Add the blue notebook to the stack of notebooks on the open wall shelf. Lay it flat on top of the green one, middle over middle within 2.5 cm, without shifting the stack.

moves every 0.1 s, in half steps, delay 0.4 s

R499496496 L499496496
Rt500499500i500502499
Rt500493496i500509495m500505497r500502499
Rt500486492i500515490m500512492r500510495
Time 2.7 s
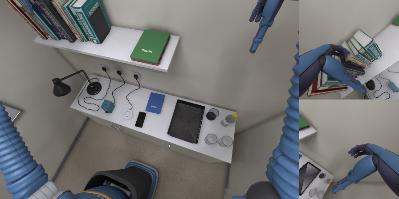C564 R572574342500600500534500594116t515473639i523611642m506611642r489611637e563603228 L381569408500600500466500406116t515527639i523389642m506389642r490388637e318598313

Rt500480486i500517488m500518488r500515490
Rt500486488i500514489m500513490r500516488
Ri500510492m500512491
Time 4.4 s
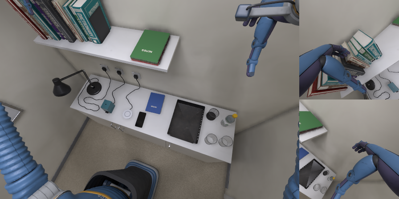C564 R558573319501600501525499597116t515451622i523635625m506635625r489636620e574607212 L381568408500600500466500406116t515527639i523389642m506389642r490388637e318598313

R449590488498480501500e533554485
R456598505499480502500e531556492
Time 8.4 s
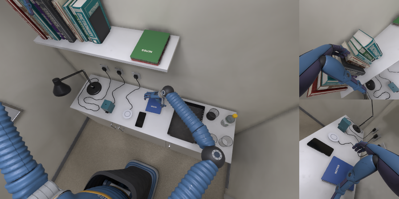C564 R485767377496600491408500540116t515451622i523635625m506635625r489636620e560701264 L380569408500600500466500406116t515527639i523389642m506389642r490388637e317598313

R503578528500492500500e429544535
R505562517e443536525
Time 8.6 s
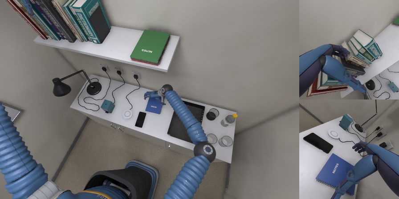C564 R484777383496599489406500535116t515451622i523635625m506635625r489636620e551707270 L380569408500600500466500406116t515527639i523389642m506389642r490388637e317598313

R503544510502496499500e454526520
R503522503
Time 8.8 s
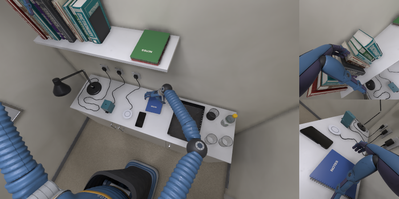C564 R484789388496599488405500530116t515451622i523635625m506635625r489636620e543712274 L380569408500600500466500406116t515527639i523389642m506389642r490388637e318598313

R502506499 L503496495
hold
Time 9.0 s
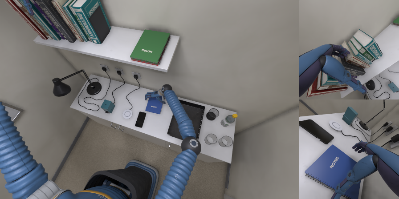C564 R484795390496599488404500529116t515451622i523635625m506635625r489636620e538716277 L380569408500600500466500406116t515527639i523389642m506389642r490388637e318598313

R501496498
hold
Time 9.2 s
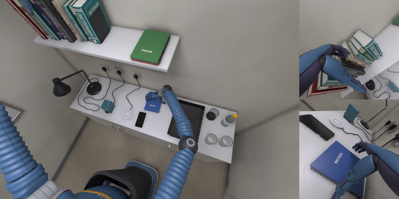C564 R484798391496599488404500528116t515451622i523635625m506635625r489636620e536718277 L380569408500600500466500406116t515527639i523389642m506389642r490388637e318598313

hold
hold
